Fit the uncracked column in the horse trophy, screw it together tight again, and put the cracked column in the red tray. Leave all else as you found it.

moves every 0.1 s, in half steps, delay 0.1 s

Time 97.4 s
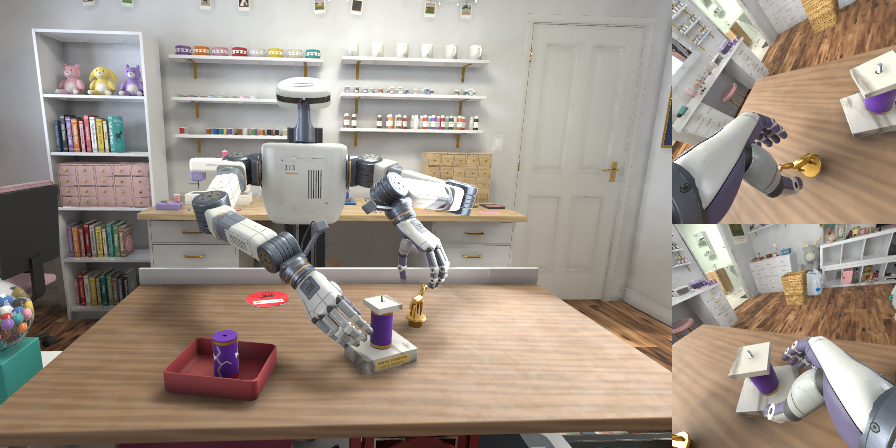C512 R511592440574566511516499401074t515502625i521591626m504591625r487592622l472593608e418553521 L548582478500600500427500568065t515493624i521414626m504413626r488413622l472411609e590545552

L500552500e502514506
L500570500500500502500t500495500m500505500r500505500l500504500
L502564498t500496500i500504500m500505500r500505500l500504500
L500542500t500496500i500504500m500505500r500505500l500504500
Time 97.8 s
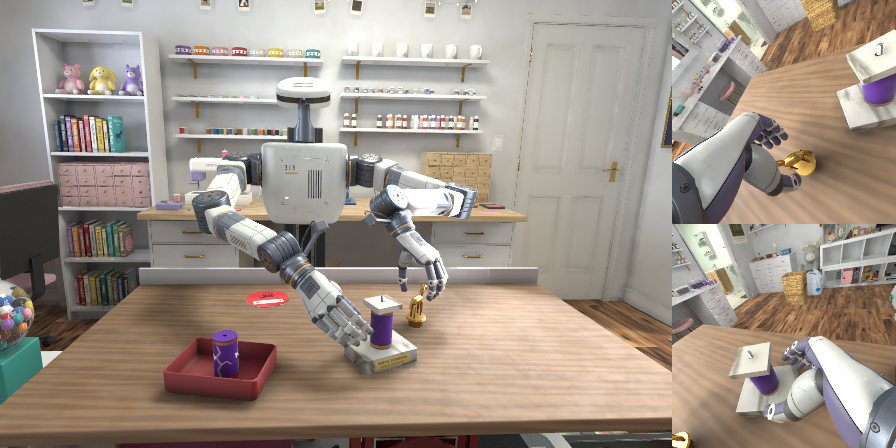C512 R511592440574566511516499401074t515502625i521591626m504591625r487592622l472593608e418553521 L548592478500600500427500568055t515488624i521418626m504419626r488418622l473417609e590547553

L500520500t500496500i500505500m500505500r500505500l500504500
Lt500496500i500505500m500506500r500505500l500504500
L500500500t500496500i500506500m500506500r500505500l500504500
Lt500496500i500506500m500506500r500505500l500504500
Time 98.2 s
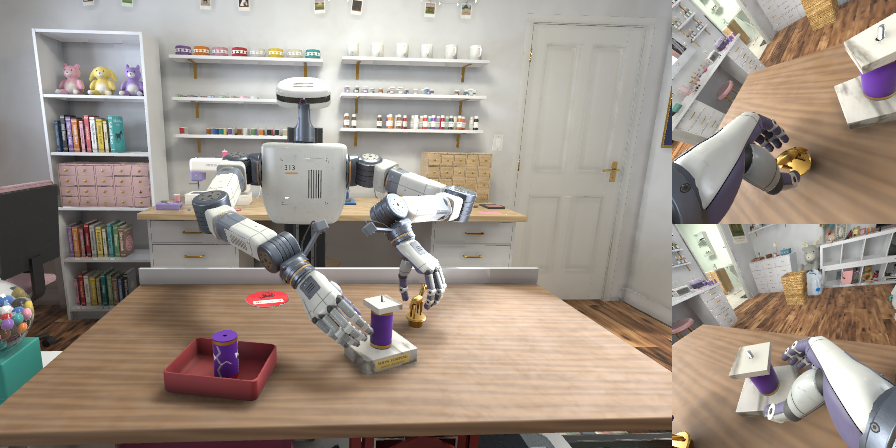C512 R511592440574566511516499401074t515502625i521591626m504591625r487592622l472593608e418553521 L548595478500600500427500568044t515484624i521423626m504425626r488424622l473422609e590549553

Lt500496500i500506500m500506500r500506500l500504500
Lt500496500i500506500m500506500r500506500l500504500
Lt500496500i500507500m500506500r500506500l500504500
Lt500496500i500507500m500506500r500506500l500504500
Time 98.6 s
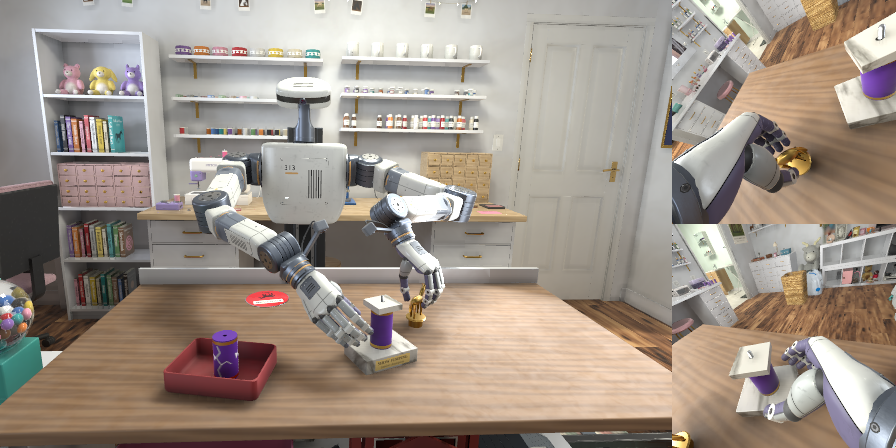C512 R512592440574566511516499401074t515502625i521591626m504591625r487592622l472593608e418553521 L548595478500600500427500568032t515479624i521431626m504433626r488431622l473427609e590549553

Lt500495500i500507500m500506500r500506500l500504500
Lt500495500i500507500m500506500r500506500l500505500
Lt500495500i500507500m500506500r500506500l500505500
Lt500495500i500507500m500506500r500506500l500505500
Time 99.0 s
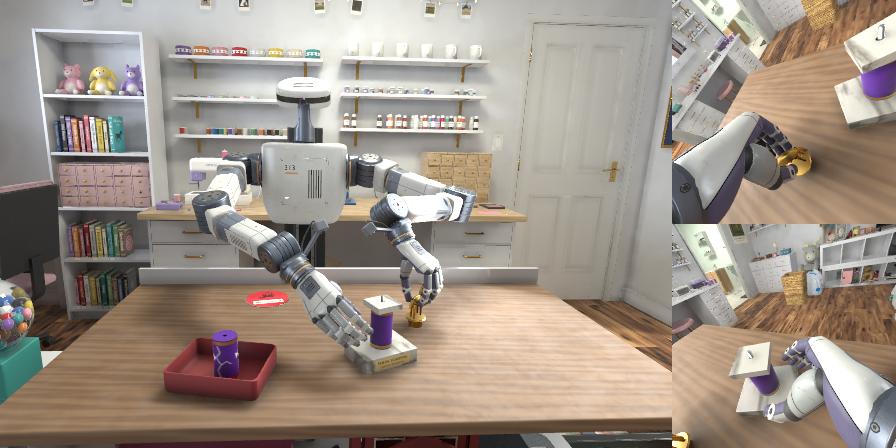C512 R512592440574566511516499401074t515502625i521591626m504591625r487592622l472593608e418553521 L548595478500600500427500568019t515474625i521440626m504440626r488439622l472432609e590549553

Lt500495500i500507500m500506500r500506500l500506500
Lt499499499i500505499m500504499r500506500l500506500
Lt500492498i499505498r500507500l500512500
Lt501483495i499508496m500503498
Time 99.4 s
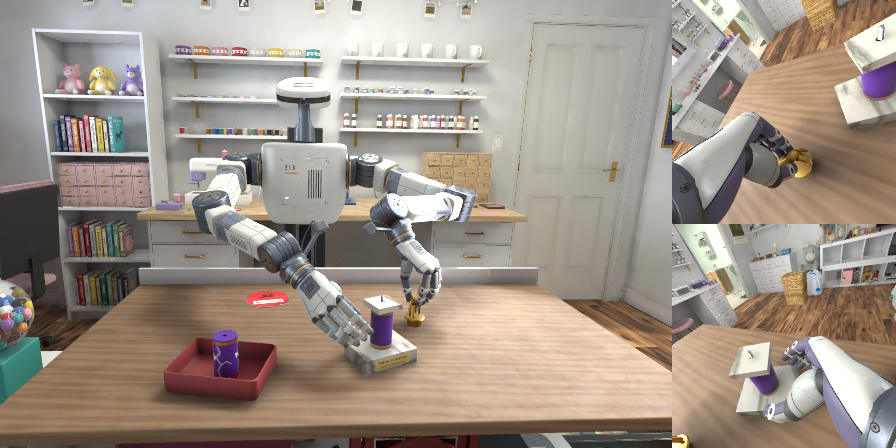C512 R512592440574566511516499401074t515502625i521591626m504591625r487592622l472593608e418553521 L548595478500600500427500568014t515473625i521445626m504445626r488446622l472439610e590549553

Lt502476493i499510496m500504498
Lt502479493m500504497
Lt502479493i499513495m501507496r500501499l500502500
Lt502481494i499514495
